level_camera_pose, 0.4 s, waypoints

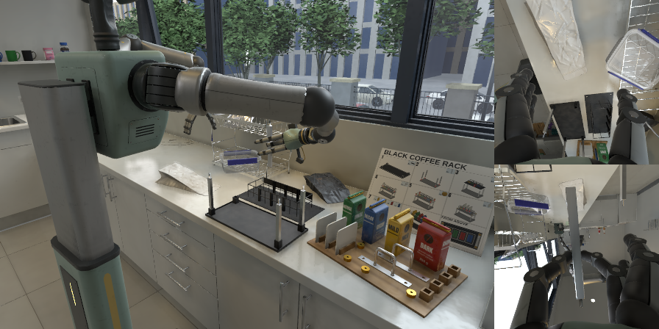R 90 345 1189, -73 32 60, -63 -1 -77, 8, tips 0 -13 144, 23 77 145, 0 12 146, -23 77 145. L -236 357 1514, -1 100 -1, 83 1 55, 126, tips 0 76 145, 23 -74 147, 0 -74 147, -23 -74 147. Base. Camera 661, -1 34 94, 100 2 0
R523586547427532560437499423008t500500500i500500500m500500500r500500500 L441589629499600499583501555126t500500500i500500500m500500500r500500500 B500500500

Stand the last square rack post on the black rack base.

R498612563426530561436500423000t500519491m500471483
